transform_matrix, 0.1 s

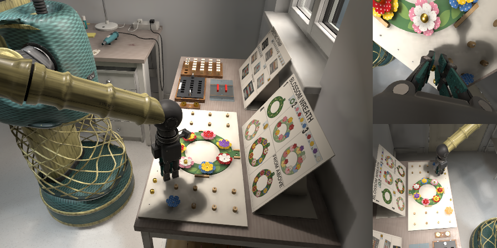R 679 -396 52, 0 0 -100, 60 -80 0, 12. Camera 856 -939 694, -17 77 -61, 98 22 0
matrix: 0.797 0.603 -0.001 0.679 0.603 -0.797 0.000 -0.396 -0.001 -0.001 -1.000 0.052; gripper: 0.012

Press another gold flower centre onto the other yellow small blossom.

matrix: 0.798 0.603 -0.002 0.705 0.603 -0.798 -0.002 -0.379 -0.003 0.000 -1.000 0.069; gripper: 0.009
